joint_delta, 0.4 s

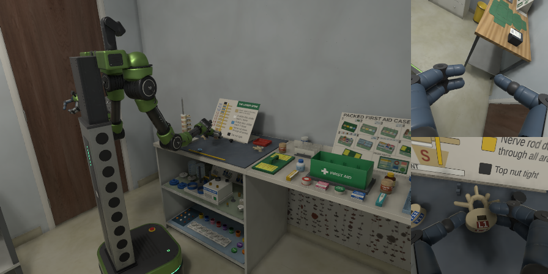R joints -22 22 75 38 -53 59, 721 71 852, 81 13 -57, 28 -95 17, 34, tips 0 -26 129, 12 22 129, -12 28 131. L joints 101 12 137 -52 -88 153, -186 551 1129, -78 -22 -59, -45 85 28, 42, tips 0 30 130, 12 -28 130, -12 -29 131. Torso joints 583. Base. Camera -383 -1523 1507, 50 80 -32, 83 -55 -6

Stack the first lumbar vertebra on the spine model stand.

R466549591450382632485t500505498i500500500m500492498 L500500500500500500501t500500500i500500500m500500500 B500500500
